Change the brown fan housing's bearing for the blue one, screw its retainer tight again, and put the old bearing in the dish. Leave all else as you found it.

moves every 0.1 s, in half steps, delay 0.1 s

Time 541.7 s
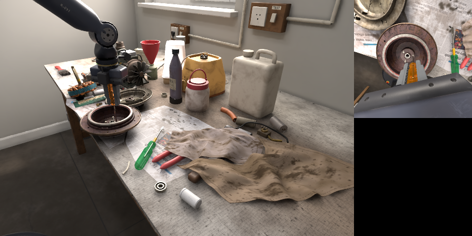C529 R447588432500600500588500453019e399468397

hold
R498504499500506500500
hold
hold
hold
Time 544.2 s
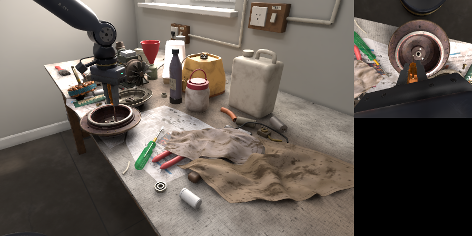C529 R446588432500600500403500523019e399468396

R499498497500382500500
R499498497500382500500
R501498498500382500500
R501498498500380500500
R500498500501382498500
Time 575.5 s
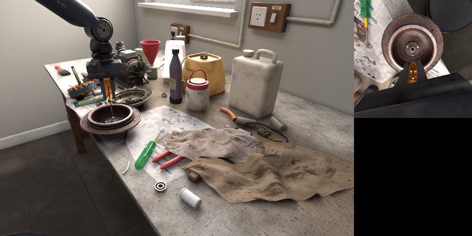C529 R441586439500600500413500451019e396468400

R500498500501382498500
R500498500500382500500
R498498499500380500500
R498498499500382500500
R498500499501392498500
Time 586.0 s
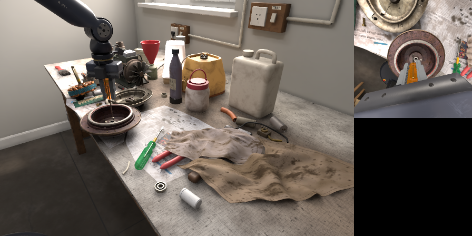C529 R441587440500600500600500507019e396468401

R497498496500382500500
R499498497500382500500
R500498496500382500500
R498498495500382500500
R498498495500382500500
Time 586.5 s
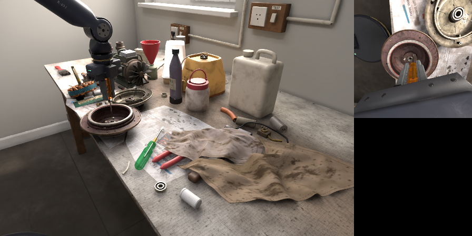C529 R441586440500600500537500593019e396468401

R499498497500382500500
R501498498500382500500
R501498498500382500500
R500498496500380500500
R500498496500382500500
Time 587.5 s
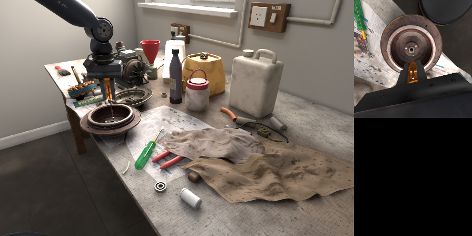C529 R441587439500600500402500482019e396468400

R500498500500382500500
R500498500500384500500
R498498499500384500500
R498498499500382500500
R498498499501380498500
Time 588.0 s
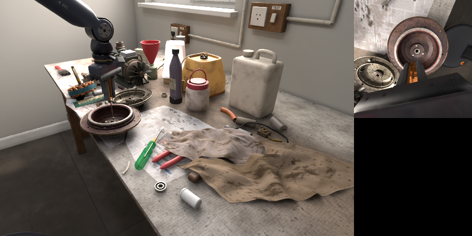C529 R442587440500600500472500404019e396468401

R497498501503390499500
R498504499500432500500
R499508497500484500500
R499506497500546500500
R499506497500596500500
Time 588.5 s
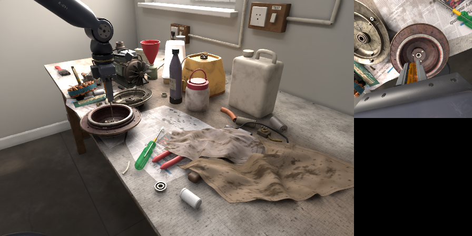C529 R441587440500600500540500408019e396468401

R499506497500616500500
R500506496500620500500
R498506495502620501500
R498506495501622503500
R497506496499622502500
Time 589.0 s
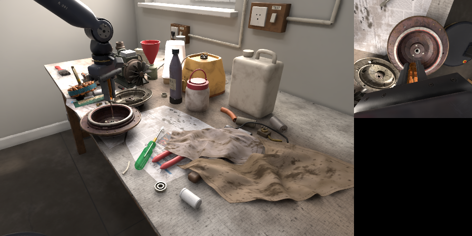C529 R442587440501600501448501414019e396468400

R497506496499622502500
R495506496499618502500
R495506496499620502500
R495506496499620502500
R495506496501622503500
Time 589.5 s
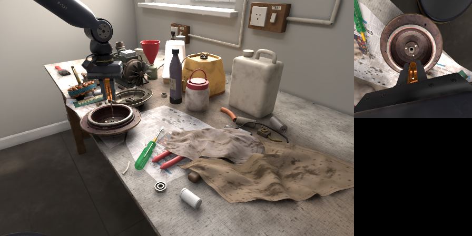C529 R441587440501600500402501520019e396468401

R495506497501622503500
R495506497501620503500
R494506499501620503500
R494506499501620503500
R496506500501620503500
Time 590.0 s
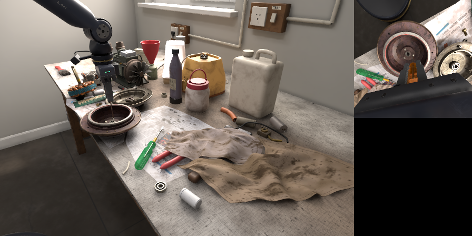C529 R441587440501600500477500597019e396468401

R496506500501620503500
R496506500501620503500
R496506500501620503500
R497506501502620501500
R498506499502622501500
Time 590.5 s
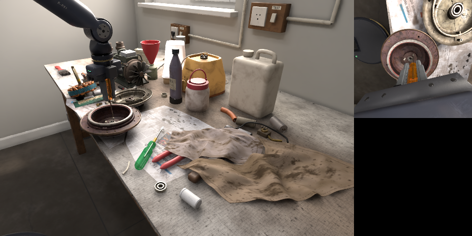C529 R441587440501600500569500572019e396468401

R498506499502622501500
R498506499502620501500
R498506499502620501500
R498506499502614501500
R498506499502570501500
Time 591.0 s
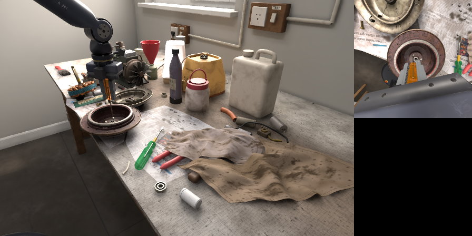C529 R441587440501600500595499468019e396468401

R498506499502526501500
hold
hold
hold
R498500499
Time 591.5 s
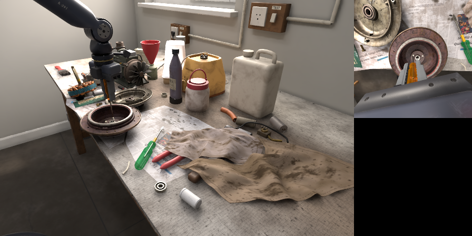C529 R441587440501600500581500441019e396468401

R498496499502494501500
R498494499500452500500
R497496496500406500500
R497498496500388500500
R499498497500382500500
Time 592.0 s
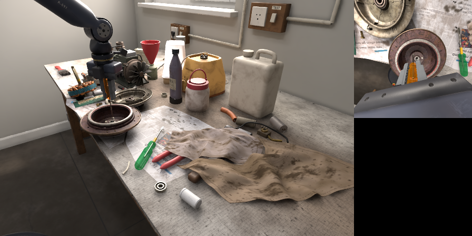C529 R441587440500600500597500474019e396468401

R498498499500382500500
R496498498500382500500
R497498496500382500500
R498498495500382500500
R498498495500384500500
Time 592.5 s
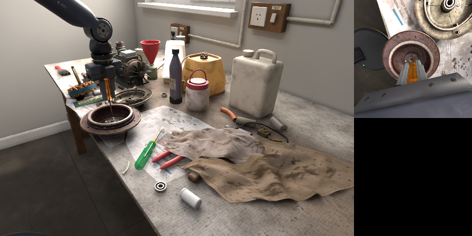C529 R441587440500600500565500576019e396468401

R499498497500382500500
R499498497500380500500
R500500496500382500500
R502498496500382500500
R502498496500382500500
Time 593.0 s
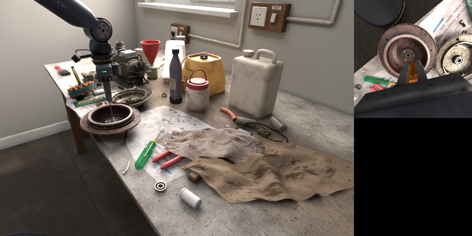C529 R441587440500600500461500592019e396468400

R499498497500382500500
R499498497500382500500
R501498498501382498500
R501498498501382498500
R500498500500382500500
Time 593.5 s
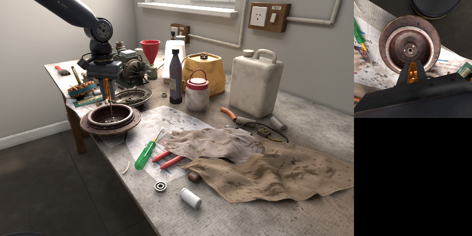C529 R441587439500600500400500493019e396468400

R500498500500382500500
R500498500500382500500
R500498500500384500500
R500498500500382500500
R500498500501382498500
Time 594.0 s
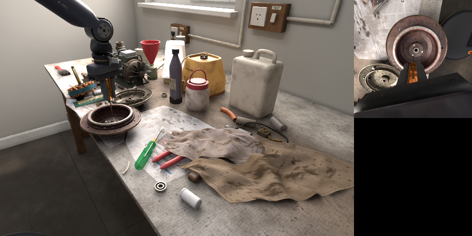C529 R441587440500600500452500412019e396468401

R498498499501382498500
R498500499500390500500
R498504499500430500500
R498508499502484501500
R499506497502546501500
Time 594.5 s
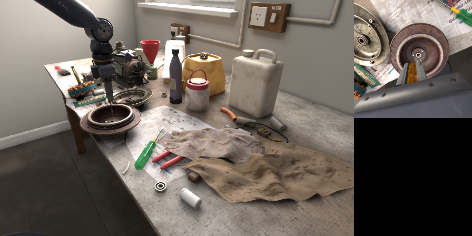C529 R441587440500600500545500411019e396468401

R499506497500594500500
R499506497500616500500
R500506496500620500500
R498506495501620503500
R498506495501620503500
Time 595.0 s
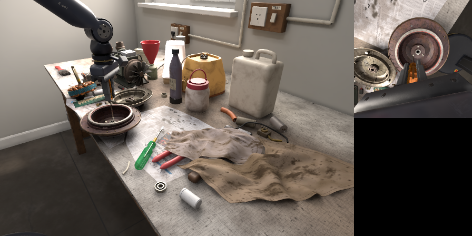C529 R442587440500600500468500405019e396468401

R497506496499622502500
R495506496499622502500
R495506496499620502500
R495506496499620502500
R495506496499622502500
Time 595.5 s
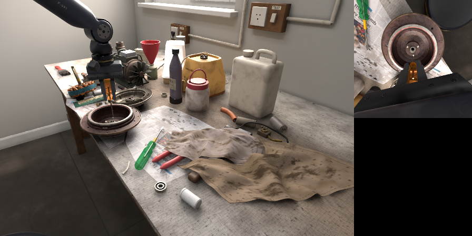C529 R441587440501600501401501487019e396468400

R495506497501620503500
R495506497501620503500
R495506497501620503500
R494506499501620503500
R494506499501620503500
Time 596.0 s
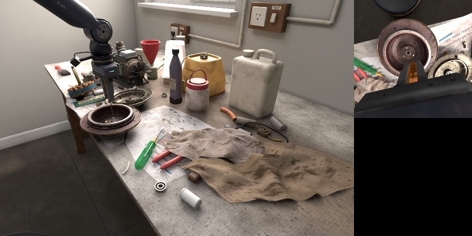C529 R441587440501600500445500584019e396468401

R496506500501622503500
R496506500501622503500
R496506500501620503500
R496506498501622503500
R498506499502622501500
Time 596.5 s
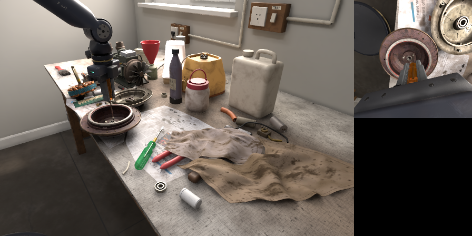C529 R441587440501600500552500586019e396468401

R498506499502620501500
R498506499502620501500
R500506500502620501500
R500506500501622503500
R499506497502612501500
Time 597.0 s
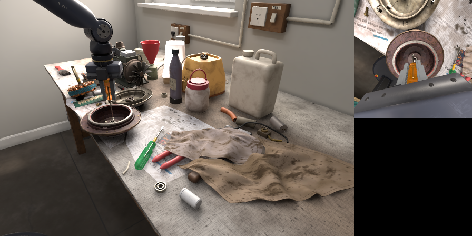C529 R441587440500600500598500480019e396469401

R499506497502572501500
R498506499500528500500
hold
hold
R499500497
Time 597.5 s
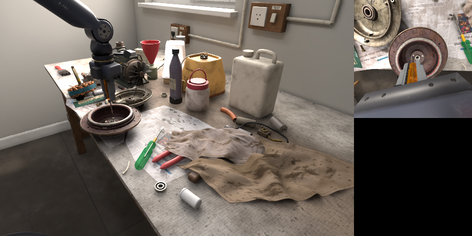C529 R441587440500600500581499441019e396469401

R499496497502492501500
R496494498502452501500
R496496498500408500500
R496498498500386500500
R499498497500382500500
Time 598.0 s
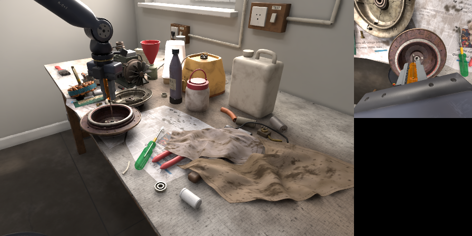C529 R441587440500600500596500474019e396468401

R497498496500382500500
R497498496500382500500
R497498496500380500500
R499498497500382500500
R499498497502384501500
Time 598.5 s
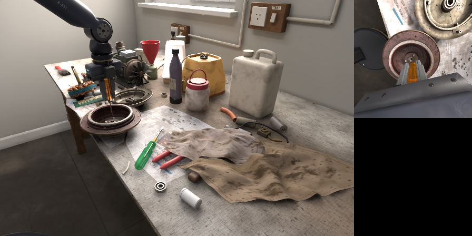C529 R441587440500600500565500576019e396468401

R500498496502382501500
R500498496501380498500
R500498496501382498500
R499498497500382500500
R501498498500382500500
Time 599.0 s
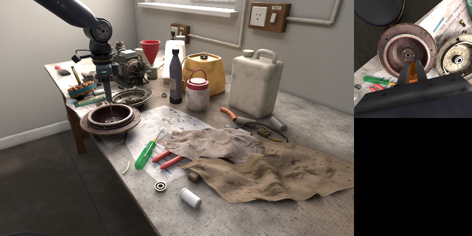C529 R441587439500600501461499592019e396468400

R501498498500382500500
R501500498501382498500
R501500498501382498500
R499498497500384500500
R501498498500384500500
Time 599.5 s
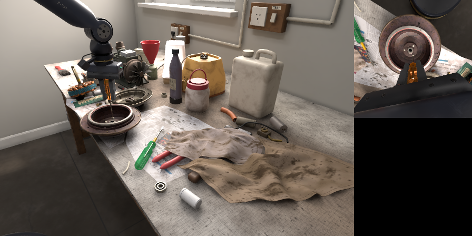C529 R441587439500600500400500494019e396468400

R501498498501380498500
R500498500501382498500
R500498500501382498500
R498498499500382500500
R498498499500382500500
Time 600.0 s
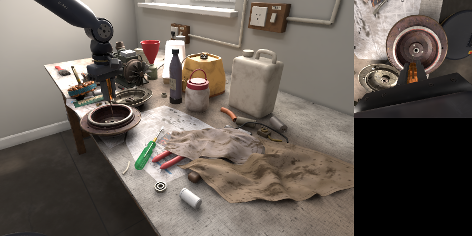C529 R442587440500600501452500412019e396468400

R497498501501382498500
R497500501501390498500
R498504499500430500500
R499508497500484500500
R499506497500546500500
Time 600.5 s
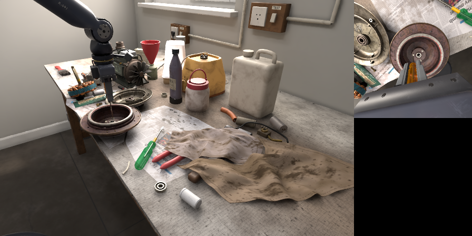C529 R441587440500600500545500411019e396468401

R499506497500594500500
R500506496500616500500
R500506496500620500500
R500506496499622502500
R498506495499622502500
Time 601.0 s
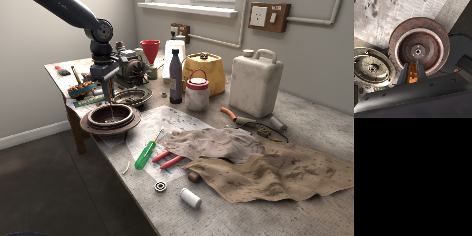C529 R441587440500600501469501405019e396468401

R496506494499620502500
R496506494499620502500
R496506494499622502500
R495506496499622502500
R494506495498620504500
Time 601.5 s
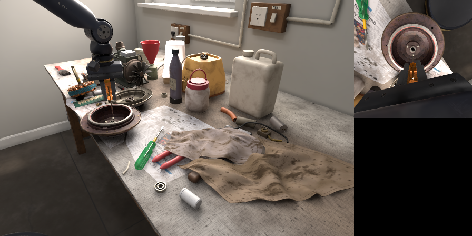C529 R442587440501600501401501487019e396468400

R494506495498620504500
R493506497501620503500
R495506497501620503500
R495506497501622503500
R494508499501620503500
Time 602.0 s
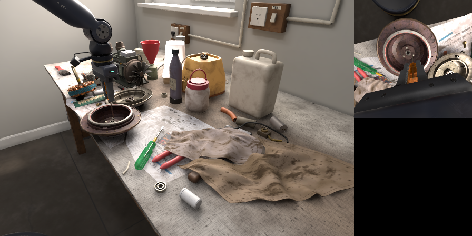C529 R441587440501600500456500590019e396468401

R494506499501620503500
R496506500501620503500
R496506500501620503500
R496506500501620503500
R497506501503620504500
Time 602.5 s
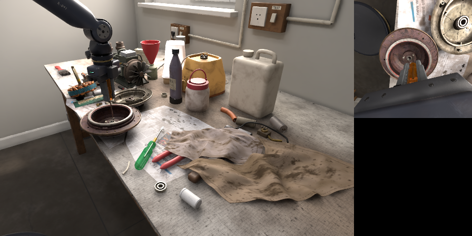C529 R441587440501600500561500579019e396468401

R498506499504620502500
R498506499502622501500
R498506499502622501500
R498506499501620503500
R498506499501612503500
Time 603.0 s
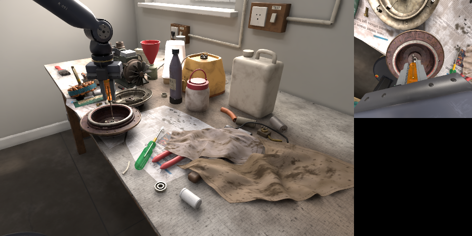C529 R441587440501600500600500490019e396468401

R498506499500572500500
R496506498500526500500
hold
hold
R499500497
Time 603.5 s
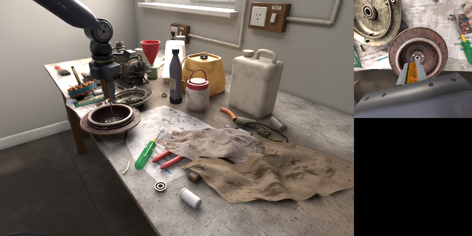C529 R441587440501600500581499442019e396468401

R499496497501494503500
R496494498502454501500
R496494498500408500500
R497498496500386500500
R499500497500382500500
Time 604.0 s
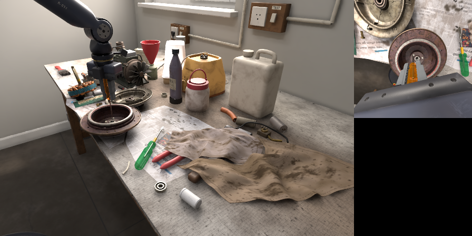C529 R441587440500600500599500484019e396468401

R499498497501382498500
R496498498501382498500
R497498496500382500500
R499498497500380500500
R500498496500382500500
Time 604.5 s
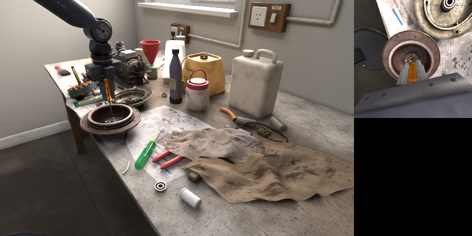C529 R441587440500600500566500575019e396468401

R498498495500382500500
R500498496500382500500
R499498497500382500500
R501498498500382500500
R501498498500382500500
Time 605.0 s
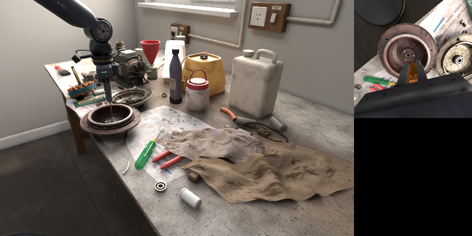C529 R441587439500600500451500587019e396468400

R502498496500382500500
R499498497501382498500
R501498498501380498500
R501498498500382500500
R501498498500382500500
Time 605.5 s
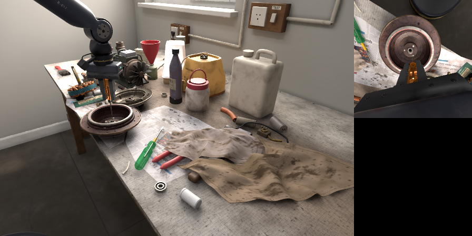C529 R441587439500600500400500505019e396468400

R500498500500384500500
R500498500500382500500
R500500500501382498500
R498498499501382498500
R498498499500380500500
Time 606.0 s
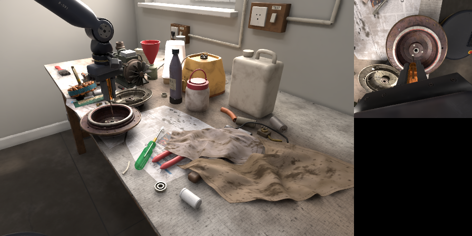C529 R442587440500600500462500408019e396468401

R498498499500382500500
R498500499500390500500
R498504499502430501500
R498508499502484501500
R501506498500546500500
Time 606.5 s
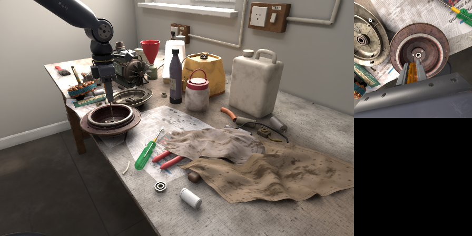C529 R441587440499600500545501411019e397469401

R501506498500594500500
R499506497500616500500
R500506496500620500500
R500506496500620500500
R498506495500622500500
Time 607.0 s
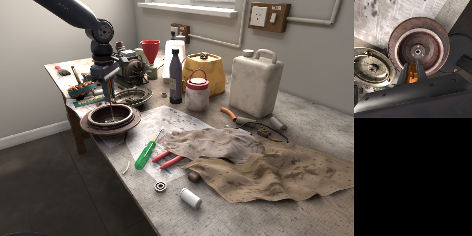C529 R441587440500600501469501405019e397469401

R498506495497622501500
R496506494497620501500
R496506494499620502500
R496506494499620502500
R495506496498622504500
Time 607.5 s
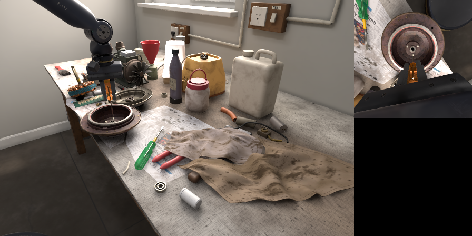C529 R441587440501600501400501498019e396468400

R494506495498622504500
R494506495499620502500
R493506497499620502500
R495506497500620504500
R495506497500620504500
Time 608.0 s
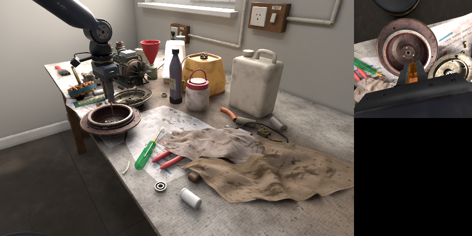C529 R441588440501600500455500590019e396468401

R495506497501620503500
R494506499501620503500
R496506500501620503500
R496506500501620503500
R497506501501620503500
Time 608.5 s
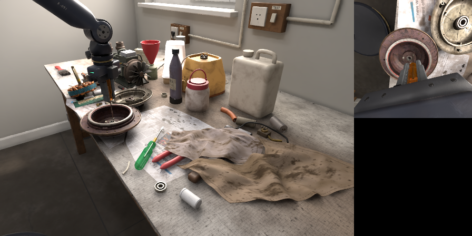C529 R441588440501600500561500579019e396468401

R497506501501620503500
R498506499502622501500
R498506499502620501500
R498506499502620501500
R498506499502612501500
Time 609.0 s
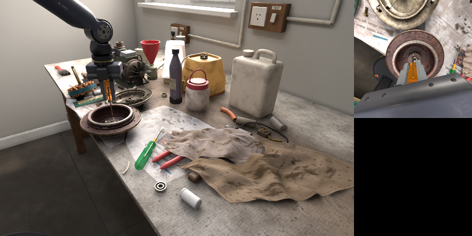C529 R441588440500600500598500480019e396469401

R498506499502572501500
hold
hold
hold
hold
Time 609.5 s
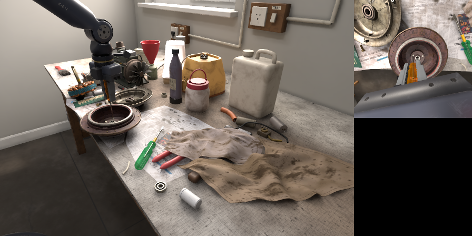C529 R441588440500600500581500441019e396469401

R498500499
R498496499502494501500
R498494499500452500500
R498494499500408500500
R496496498500386500500
